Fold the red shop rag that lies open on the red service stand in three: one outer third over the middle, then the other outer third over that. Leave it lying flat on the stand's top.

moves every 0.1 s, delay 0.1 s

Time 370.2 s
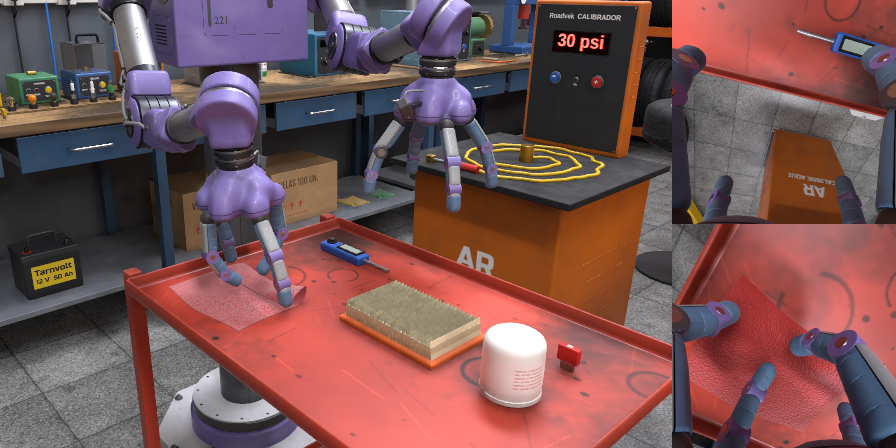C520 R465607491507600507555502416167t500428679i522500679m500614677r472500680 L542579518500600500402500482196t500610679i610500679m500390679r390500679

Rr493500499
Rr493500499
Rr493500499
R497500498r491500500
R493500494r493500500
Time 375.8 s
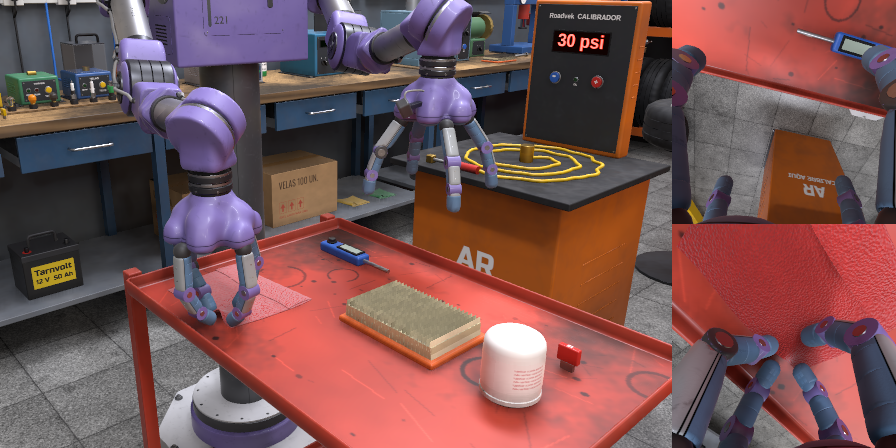C520 R457610462501600500577499437029t500478678i537500679m500527680r480500679 L542579518500600500402500482196t500610679i610500679m500390679r390500679

Rt500498501m499493500
Rm499493500
Rm499492499
Rm499493498
Rm499496497
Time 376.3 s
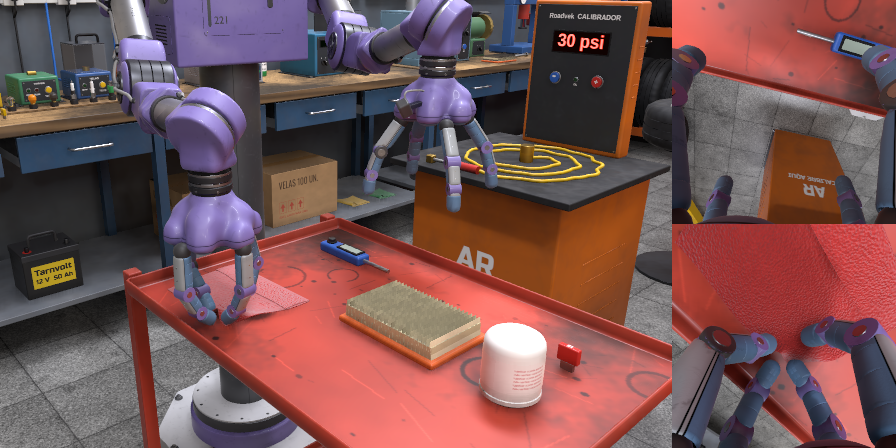C520 R457610462500600500577499437021t500476679i537500678m500516679r480500679 L542579518500600500402500482196t500610679i610500679m500390679r390500679

Rm500501498
Rt500499500i498499500m501507500r507500499
Rt500498500m501507500
Rt500497501i498499501m501507500r507500499
Rt500497502m500507500r503500501
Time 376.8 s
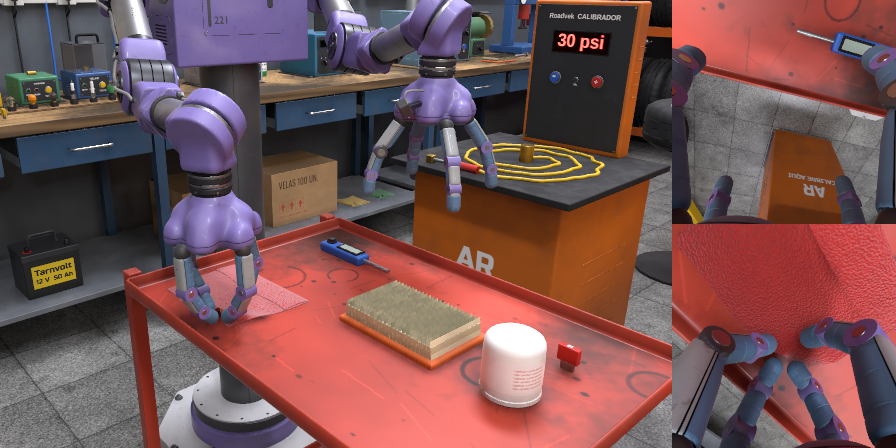C520 R457610462500600500577500437024t500475678i536500678m500519677r486500678 L542579518500600500402500482196t500610679i610500679m500390679r390500679

Rt500497502m500507500
Rm500508500
Rt500499501m500509501
Rt500499500m500510501
Rt500500499m500510502r501500499
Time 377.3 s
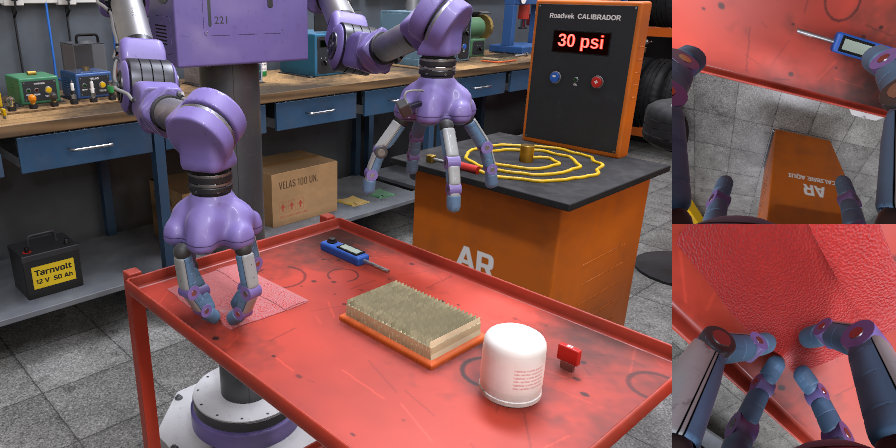C520 R457610462500600500577500437036t500475679i535500679m500531677r488500679 L542579518500600500402500482196t500610679i610500679m500390679r390500679

hold
hold
Rr499500500
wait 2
R499502500500500500500m500501500
R499500500501500499500
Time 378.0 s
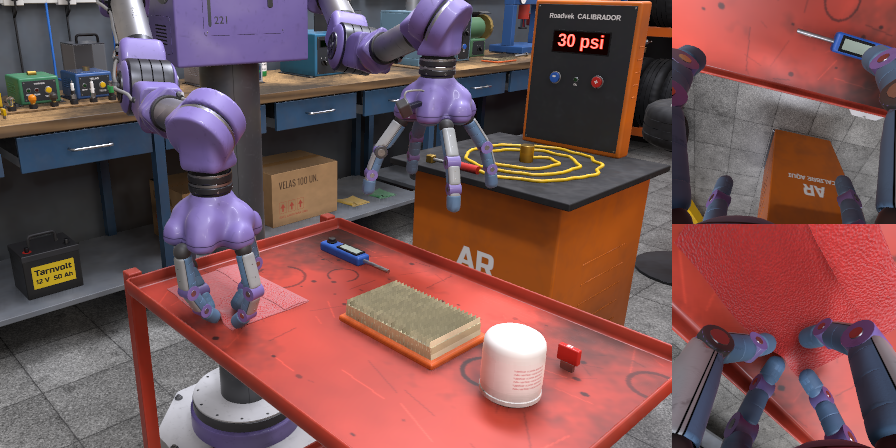C520 R457610462501600500577500437044t500475678i535500679m500538679r488500678 L542579518500600500402500482196t500610679i610500679m500390679r390500679

R499499500504500498500
R500499499506500496500
R501498500505500496500
R501499501504500497500
R504498501500498500500
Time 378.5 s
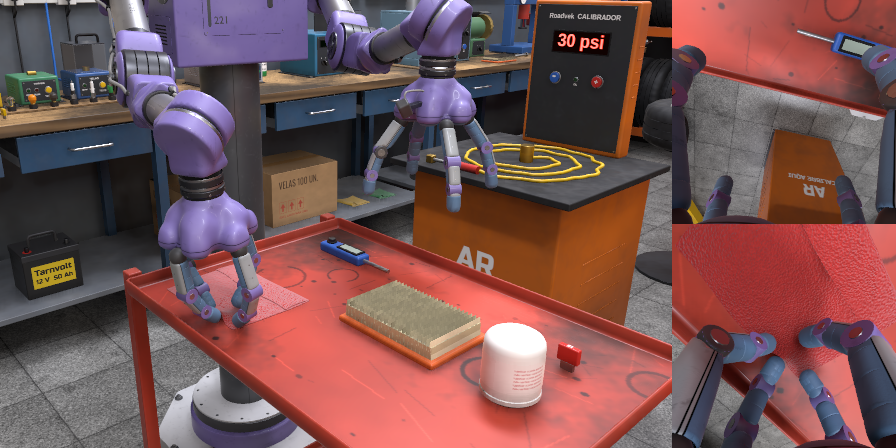C520 R457610463506600507577500437045t500475678i535500679m500539679r488500678 L541579518500600500402500482196t500610679i610500679m500390679r390500679

R506498500497496502500
R508498500495494504500
R507497498494493504500
R506498499495495503500
R503499500
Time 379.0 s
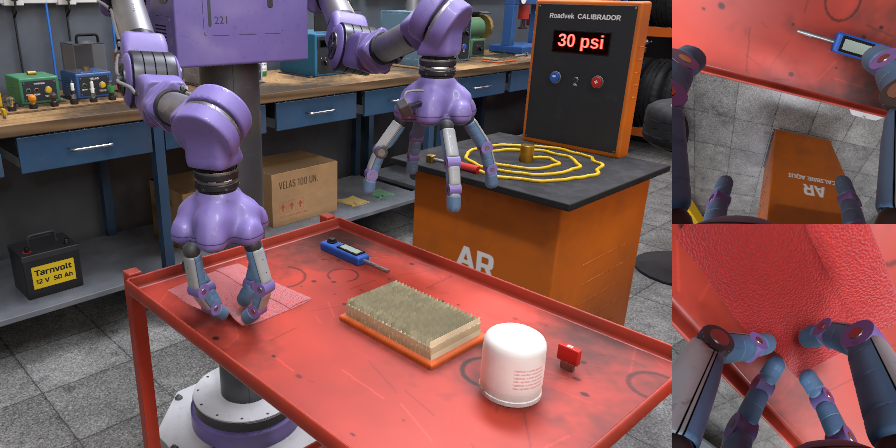C520 R460609462501600502583500444045t500475678i535500679m500539679r488500678 L542579518500600500402500482196t500610679i610500679m500390679r390500679

hold
hold
Rt500495501i495500500m500507501
Rt500489499i492500500m500508500
Rt500481504
Rt500479504
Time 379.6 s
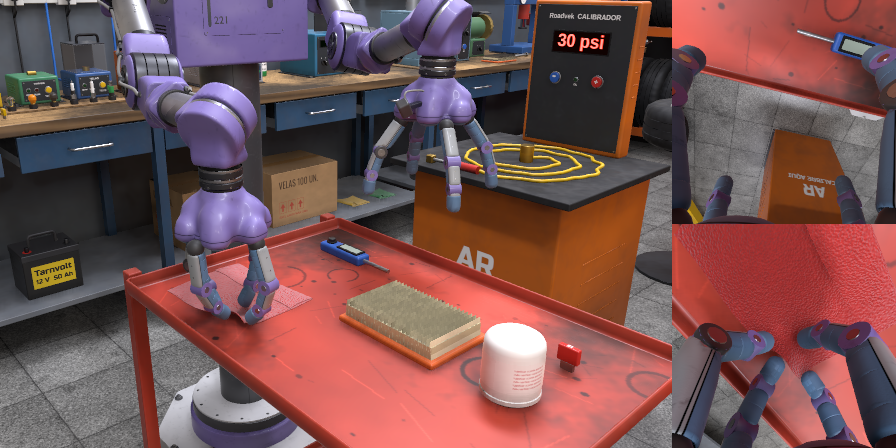C520 R461608462500600500583500444058t500467678i530500679m500545679r488500678 L542579518500600500402500482196t500610679i610500679m500390679r390500679

Rt500477504
Rt500480501
Rt500481499
Rt500482498
Rt500481497
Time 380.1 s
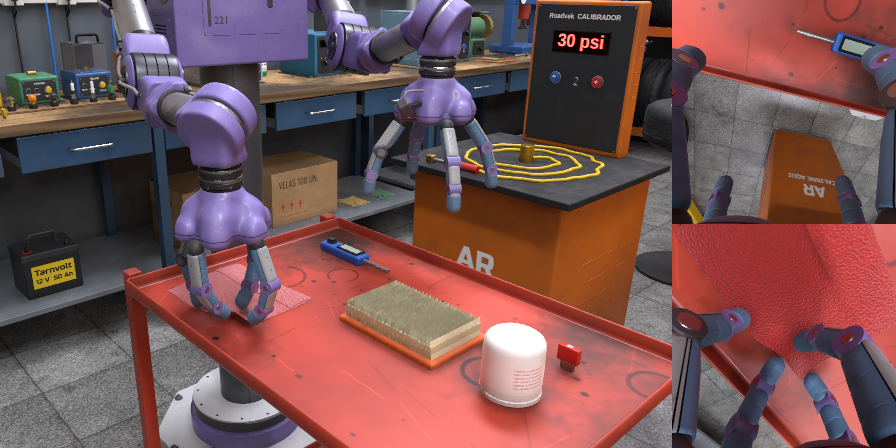C520 R461608462500600500583500444091t500436683i527500679m500547679r488500678 L542579518500600500402500482196t500610679i610500679m500390679r390500679

Rt500482497
hold
hold
hold
R502500499
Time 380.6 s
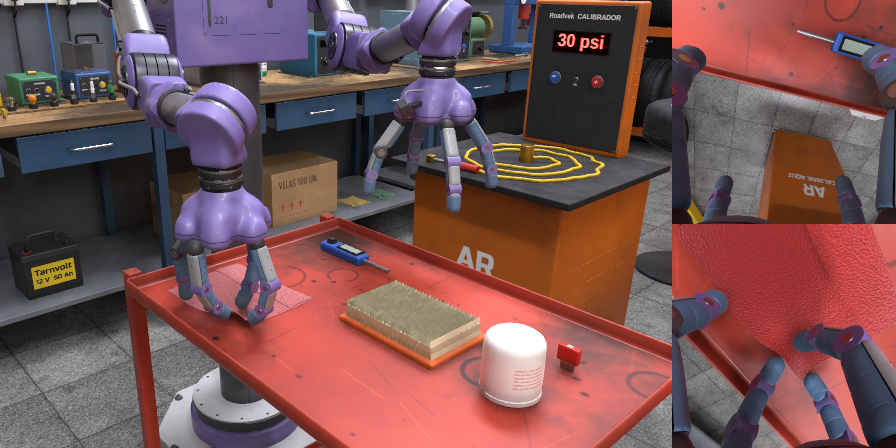C520 R461608462500600500583500444114t500413679i527500679m500547679r488500678 L542579518500600500402500482196t500610679i610500679m500390679r390500679

R505499498
R507498497499500501500
R506499497
R506501499498500501500
R506501501498500501500
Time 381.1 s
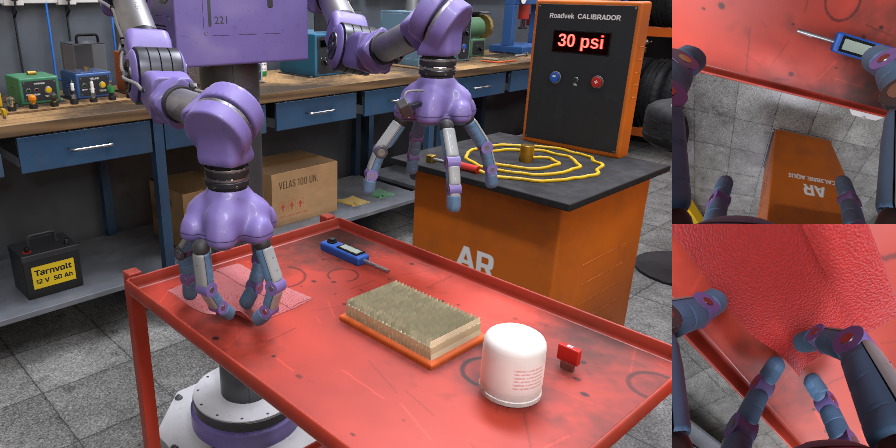C520 R463608461499600500583501444115t500413679i527500679m500547679r488500678 L542579518500600500402500482196t500610679i610500679m500390679r390500679

R506502504498500501500
R506501504498500501500
R503501502498500501500
hold
hold
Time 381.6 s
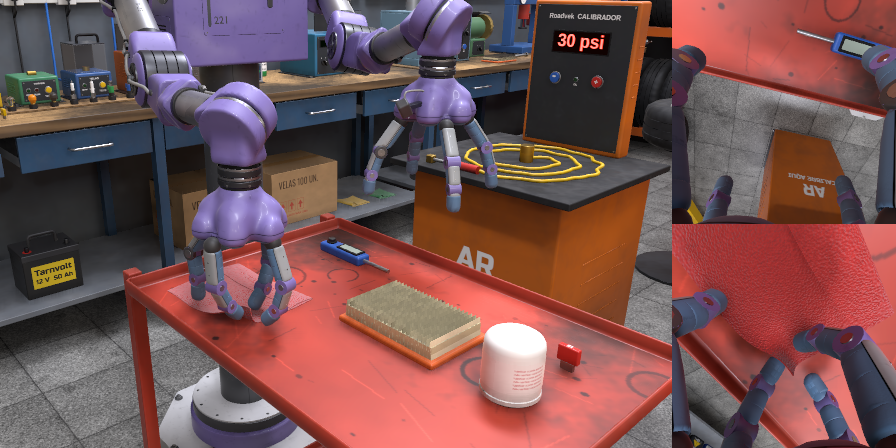C520 R466609462497600496583500444115t500413679i527500679m500547679r488500678 L542579518500600500402500482196t500610679i610500679m500390679r390500679

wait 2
Ri493500500r505500499
hold
Ri493500500
Ri493500499
Ri493500499
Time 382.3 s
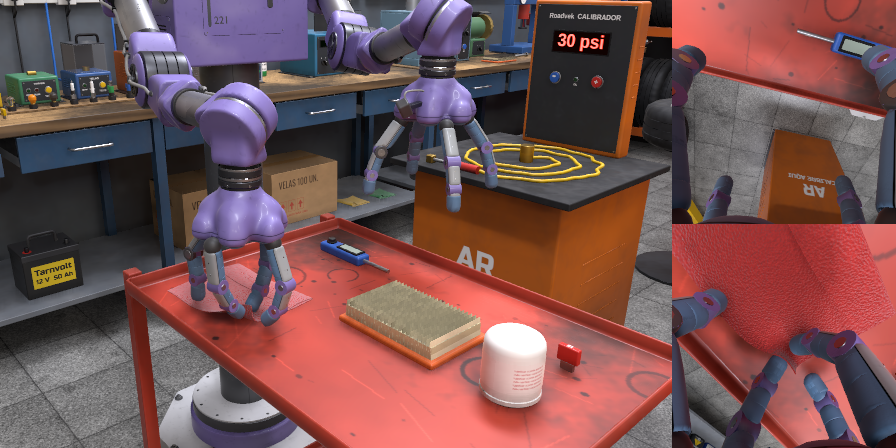C520 R466609462497600496583500444115t500413679i521500679m500547679r492500678 L542579518500600500402500482196t500610679i610500679m500390679r390500679

Ri493500499
Ri493500499
Ri494500499
Ri497500500
hold
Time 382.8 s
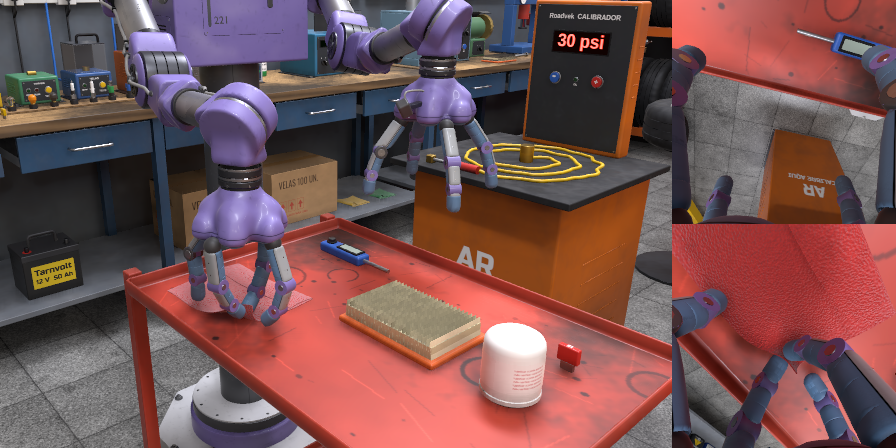C520 R466609462497600496583500444115t500413679i512500679m500547679r491500678 L542579518500600500402500482196t500610679i610500679m500390679r390500679

Ri498500500
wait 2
R501497502498500500500
R501493503497500499500
R501491503496500499500
R501491503496500499500
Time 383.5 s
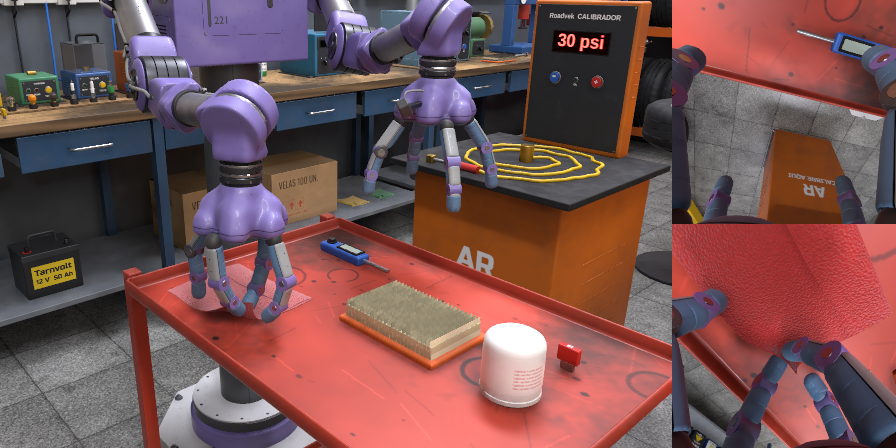C520 R466607462498600494583498444115t500413679i511500680m500547679r491500678 L542579518500600500402500482196t500610679i610500679m500390679r390500679

R504493506496501497500
R506493508497502496500
R506494509497503496500
R507494509497503496500
R507495509497503496500
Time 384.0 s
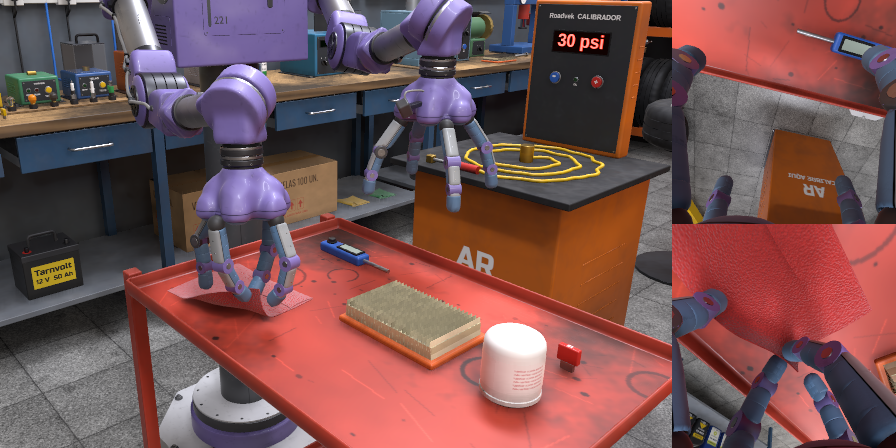C520 R468603465503599487581490442115t500413679i511500680m500547679r491500678 L542579518500600500402500482196t500610679i610500679m500390679r390500679

R507494509497503496500
R509496509497502497500
R512497509496502499500
R513498509496501501500
R513497510495501502500
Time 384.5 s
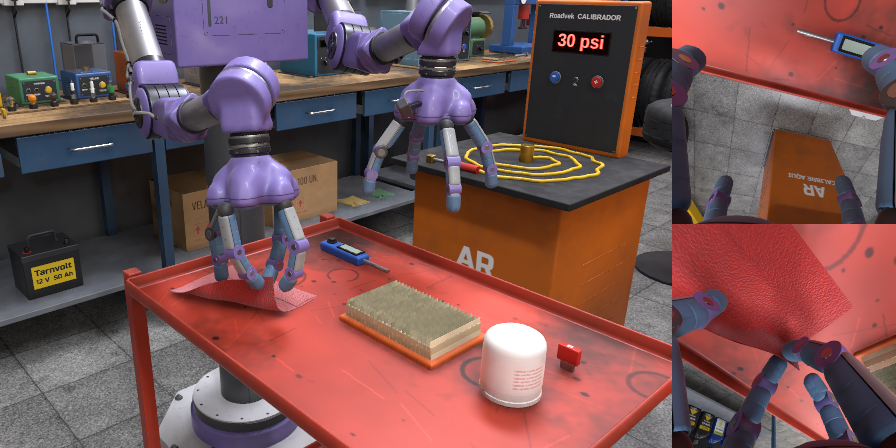C520 R473601470507598480578482440115t500413679i511500680m500547679r491500678 L542579518500600500402500482196t500610679i610500679m500390679r390500679

R513498510495501502500
R513499509496502502500
R512500508498502502500
R512501507501502504500
R511501506502502505500
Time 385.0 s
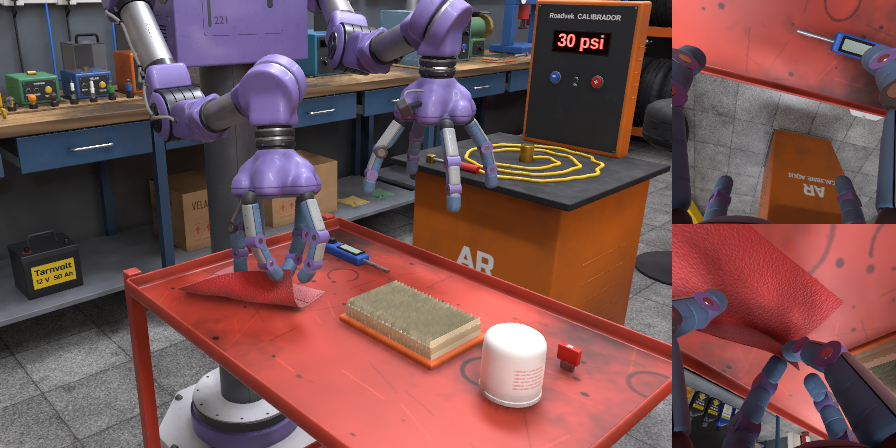C520 R480600474503596473577480439115t500413679i511500680m500547679r491500678 L542579518500600500402500482196t500610679i610500679m500390679r390500679

R512501506503502504500
R511502507503502504500
R511501506502502504500
R507501504
R502500501501501501500
